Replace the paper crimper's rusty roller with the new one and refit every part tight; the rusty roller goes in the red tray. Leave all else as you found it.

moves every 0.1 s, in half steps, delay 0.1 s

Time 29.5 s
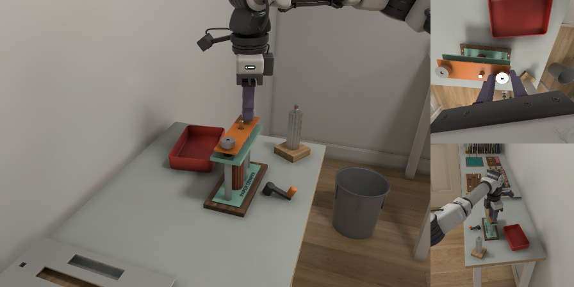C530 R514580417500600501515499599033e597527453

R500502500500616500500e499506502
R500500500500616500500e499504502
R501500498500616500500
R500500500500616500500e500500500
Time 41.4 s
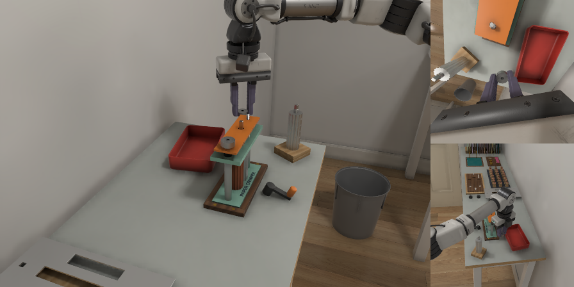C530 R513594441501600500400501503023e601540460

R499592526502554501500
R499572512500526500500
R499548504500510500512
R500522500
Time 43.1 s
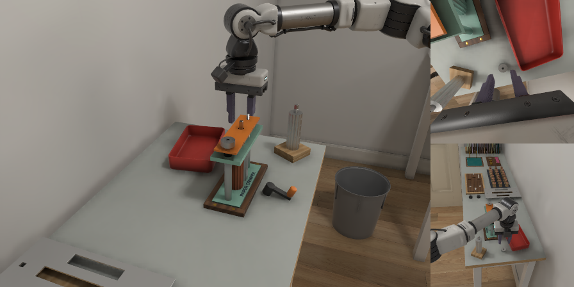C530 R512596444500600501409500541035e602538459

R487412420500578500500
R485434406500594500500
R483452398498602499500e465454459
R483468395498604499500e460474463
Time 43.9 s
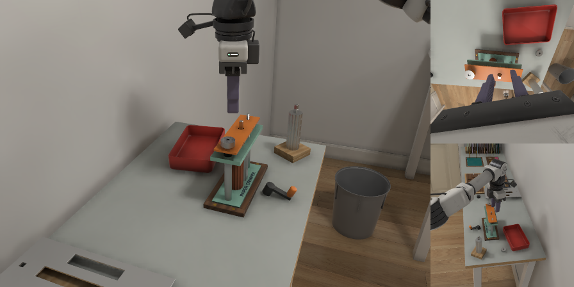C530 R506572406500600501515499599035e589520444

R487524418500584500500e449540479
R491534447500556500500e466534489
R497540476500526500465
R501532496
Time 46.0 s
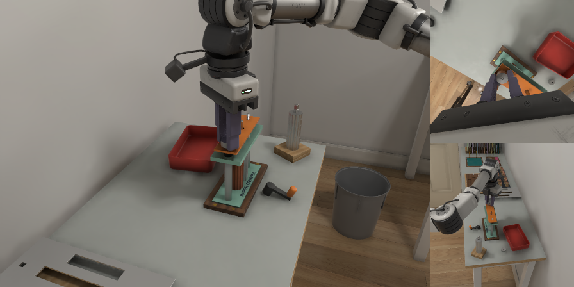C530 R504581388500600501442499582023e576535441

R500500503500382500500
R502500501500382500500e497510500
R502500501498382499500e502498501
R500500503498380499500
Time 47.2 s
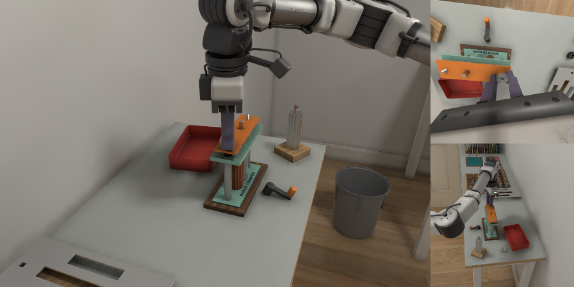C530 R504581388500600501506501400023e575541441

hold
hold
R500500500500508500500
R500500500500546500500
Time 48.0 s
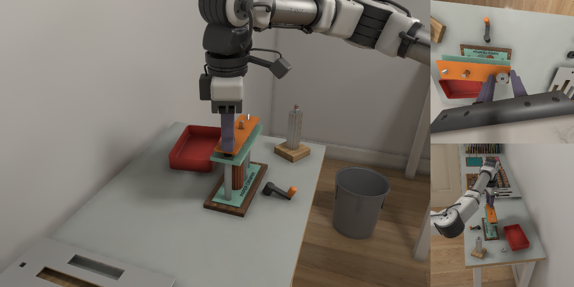C530 R504581388500600501485501401033e575539441

R500500500500616500500
R500500500500616500500
R500500500500616500500
R500498500500616500500
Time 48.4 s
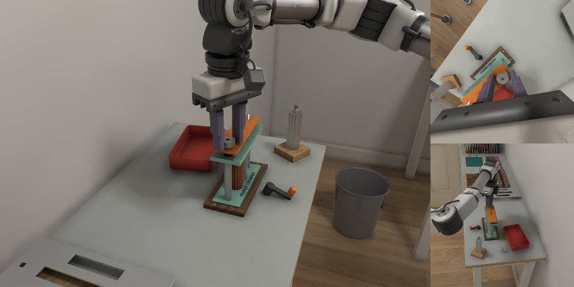C530 R504581388501600501416501446033e576535441

R500500500500616500500
R500500500500616500500
R500500500500616500500
R500500500500616500500e505482496
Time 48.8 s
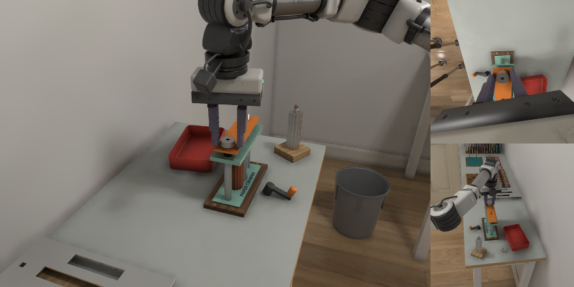C530 R504581388501600501404500528033e578531440

R500500500500616500500e502498501
R499500502500616500500
R499500502500616500500e499504502
R500498500502616501500e499504502
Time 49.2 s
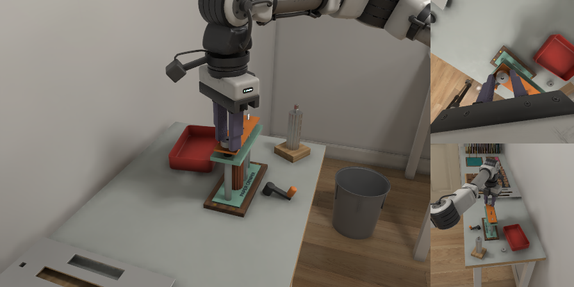C530 R504581388500600500457500590033e578528440

R501500498500614500500
R500500500501614498500e500502500
R500500500501616498500
R500502500500616500500e500502500
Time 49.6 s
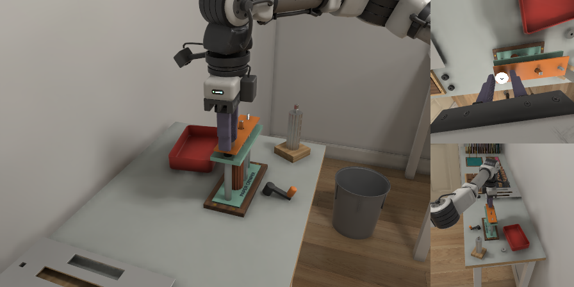C530 R504581389500600501539499592033e578528440

R500500500500616500500e500506503
R500500500500616500500
R500500500500616500500e500498500
R502498501500616500500e499504502
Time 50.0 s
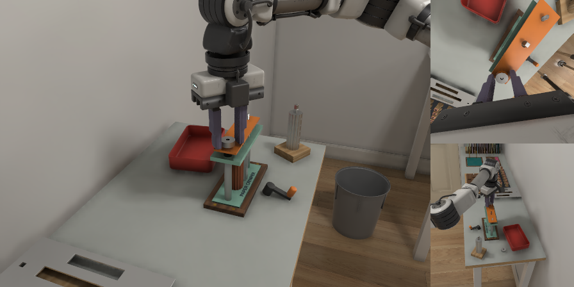C530 R504581389500600501598500522033e579528440

R500500503500608500467
R499500502500570500500
hold
hold
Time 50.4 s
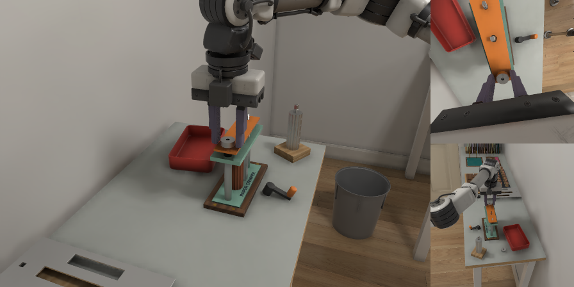C530 R504581389500600501593500462033e579527440

R500500500501500498500
hold
hold
hold
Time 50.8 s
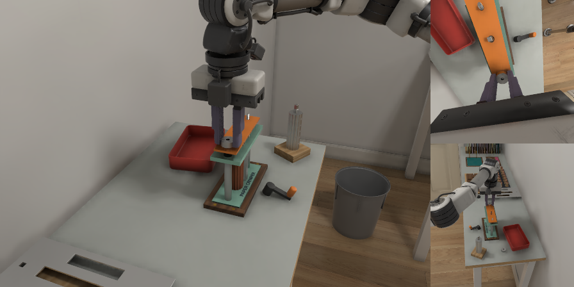C530 R504581389500600501592500460023e579527439

R500500500500452500500
R500500500500406500500
R501500498500386500500
R501500498498386499500
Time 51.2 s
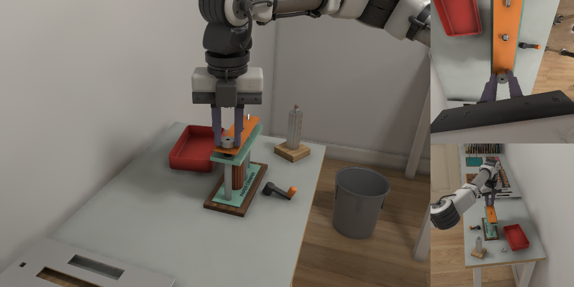C530 R504581389500600501599500513023e578530440

R501500498498384499500e491532506
R500500500500384500500
R500500500500384500500
R503500500498384499500
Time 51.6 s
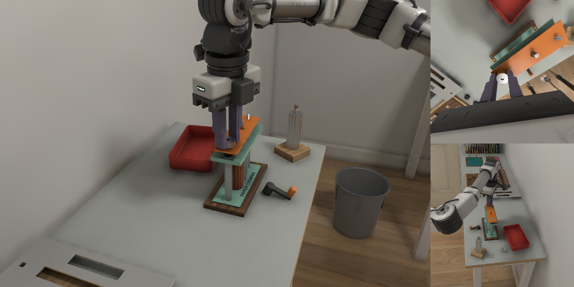C530 R504581388500600501564499576023e577535441

R503500500498384499500
R502502501498384499500
R502500501498384499500e497510500
R502500501498384499500e503492500
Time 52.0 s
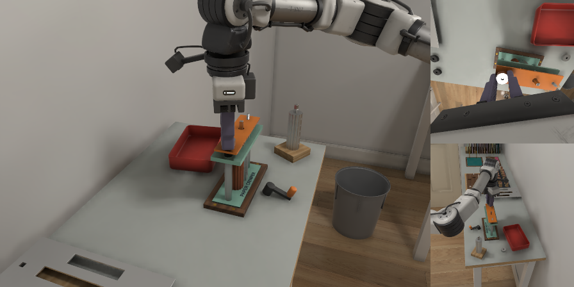C530 R504581388500600501485499599023e575538441

R502500501500384500500
R502500501500384500500
R500500503500384500500e499506502
R500500503500384500500e503490500
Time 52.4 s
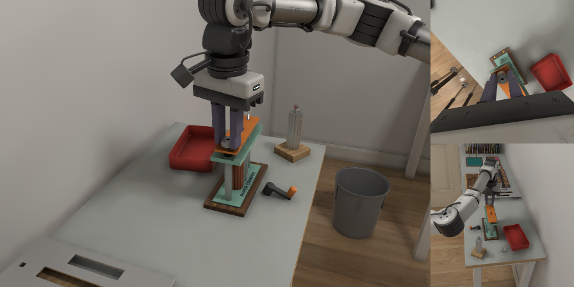C530 R504581388500600501416500555023e575539441

R500500503500384500500
R500500503500384500500
R500500503500384500500e499504502
R499500502500386500500e503490500
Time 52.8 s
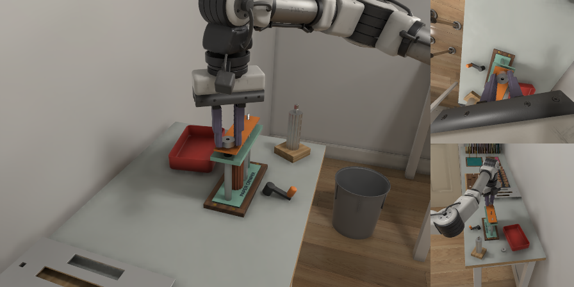C530 R504580388500600501407500463023e575539441

R499500502500386500500
R499500502500384500500
R499500502500384500500e500500500
R500500500500384500500e503488500
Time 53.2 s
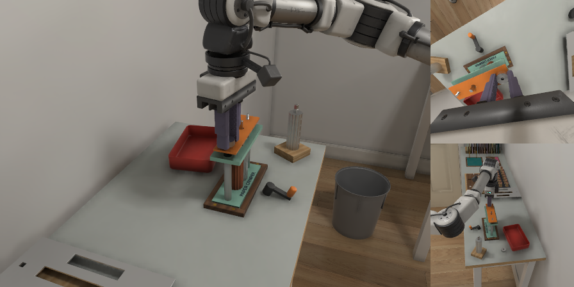C530 R504580388500600501456501410023e575540441

R498500499500384500500
R498500499500392500510
R498500499500430500500
hold
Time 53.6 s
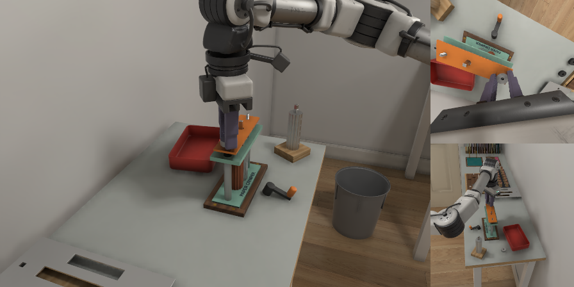C530 R504580388500600501532501405023e575540441

hold
hold
R500500500500500500500
R500500500500508500500
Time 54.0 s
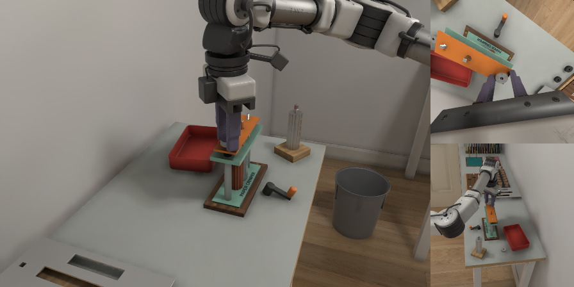C530 R504580388500600501537501407033e575540441

R500500500500546500500
R500500500500590500500
R500500500500612500500
R500500500500616500500
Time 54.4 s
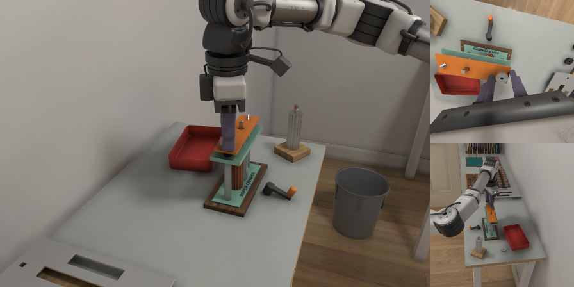C530 R504581388500600501494501400033e575539441

R500500500500616500500e508472496
R500500500500616500500
R500498500500616500500
R500500500500616500500
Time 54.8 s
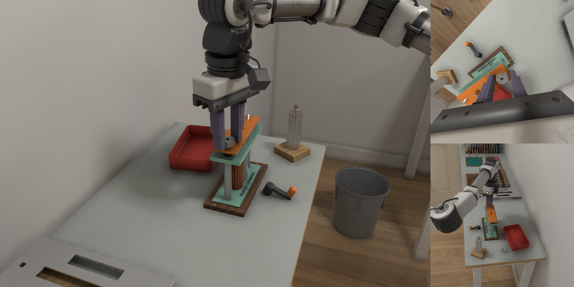C530 R504581388500600501421501438033e577533440

R500500500500616500500
R500500500500616500500
R500500500500616500500e503494500
R500500500500616500500e499502502
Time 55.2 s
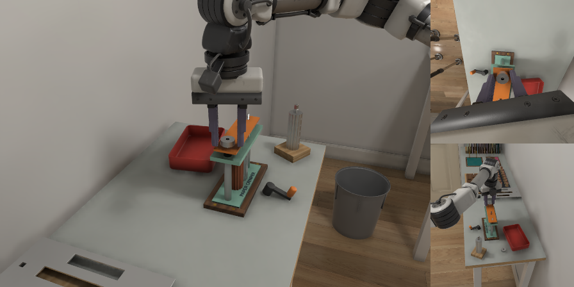C530 R504581388501600501402500518033e578528439

R500500500500614500500
R500500500500614500500e500500500
R500500500502616501500e500502500
R500500500500616500500e500500500
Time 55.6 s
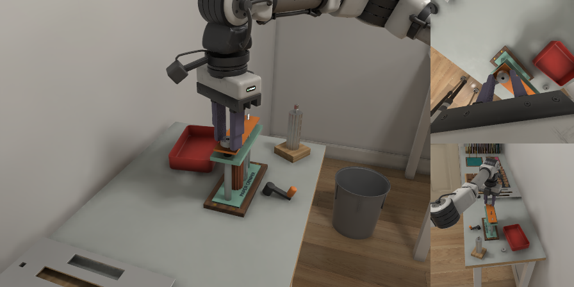C530 R504581388500600501457500590033e578528439

R500498500500616500500e499504502
R500500500500616500500
R499502502501616498500e501496498
R500500500501616498500e500502500
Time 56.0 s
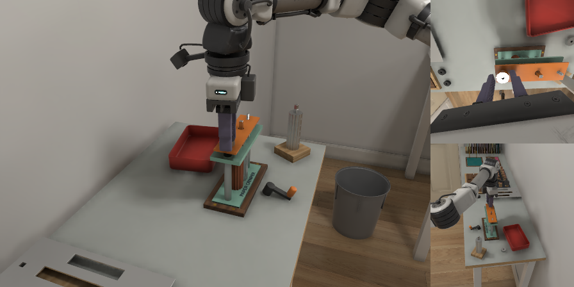C530 R504581388500600501529499596033e578528439

R500500500500616500500
R500500500502616501500e500504503
R500498500500616500500e499504502
R500502500500616500500
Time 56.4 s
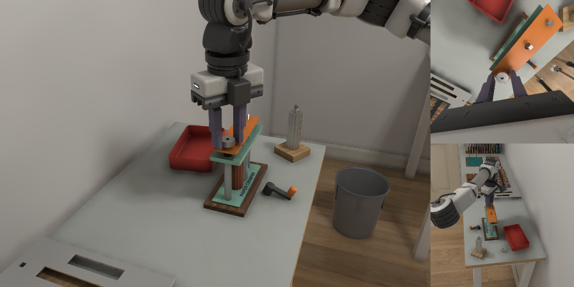C530 R504580388500600501591500541033e578528439

R500500503501616498500e500502500
R503498500500608500467
R500502500500570500500e499502502
hold
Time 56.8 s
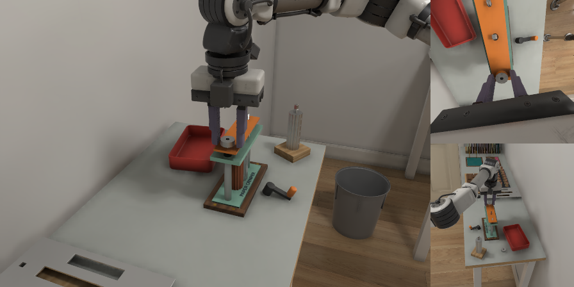C530 R504580388500600501592500462025e579527439

hold
hold
hold
R501500498500452500500
R501500498500406500500
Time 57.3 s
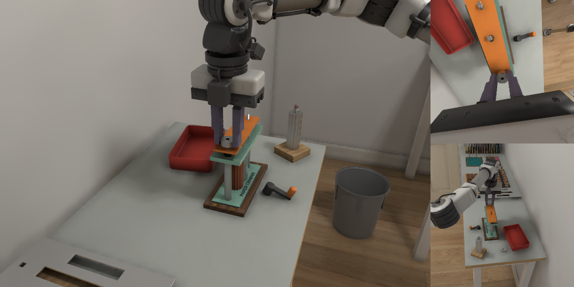C530 R504580388500600501596500472023e578528440

R500500500500386500500
R500500500498384499500
R501500498498382499500
R501500498500382500500
